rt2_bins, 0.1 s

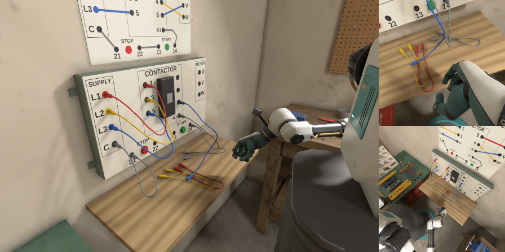R 320 -266 104, 26 64 -72, 69 -65 -32, 11, tips 18 29 107, 17 66 108, 7 43 74, -10 40 66, -22 39 59. Base. Camera 199 411 549, 40 -82 -41, -90 -43 -2

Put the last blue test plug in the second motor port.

0 127 129 128 128 128 128 226 128 128 128 128 128 128 128 128 128 128 128 128 128 128 128 112 138 137
